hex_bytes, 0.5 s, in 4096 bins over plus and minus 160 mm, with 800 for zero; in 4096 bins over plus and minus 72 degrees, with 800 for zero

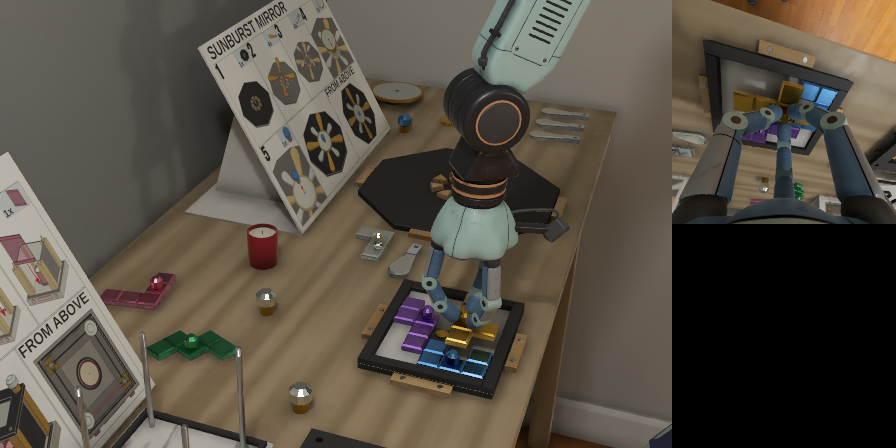R 159 616 921, 0 100 0, -59 0 -81, 10, tips 0 -11 146, 11 6 147, -13 8 146. Base. Camera 671, 0 48 88, 100 -1 0

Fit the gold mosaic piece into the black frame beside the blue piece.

7FE8018D97FA814800FFF800800800800800800800800800800800800
